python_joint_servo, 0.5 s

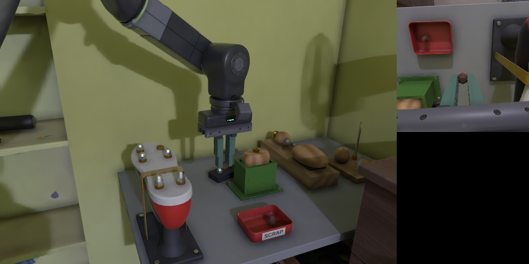R joints 16 49 74 0 58 -73, 588 -217 168, -1 0 -100, -84 55 1, 14. Torso joints 473. Camera 31 -525 479, 77 53 -35, 56 -83 -1
arm.servo_j([0.275, 0.847, 1.283, 0.002, 1.019, -1.270])
arm.gripper.move(0.014)
torso.move(0.473)

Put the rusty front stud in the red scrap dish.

arm.servo_j([0.398, 1.025, 1.133, 0.001, 0.982, -0.663])
arm.gripper.move(0.006)
